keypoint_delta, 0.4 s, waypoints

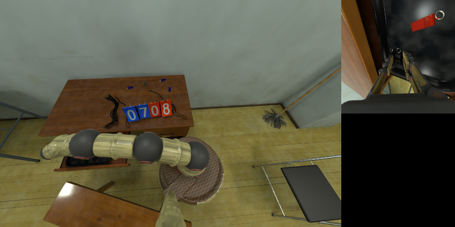R -704 901 258, -17 88 44, 8 45 -89, 31. Base. Camera 937, 1 86 51, 100 -1 0

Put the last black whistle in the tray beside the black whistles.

R499497513 B500500500
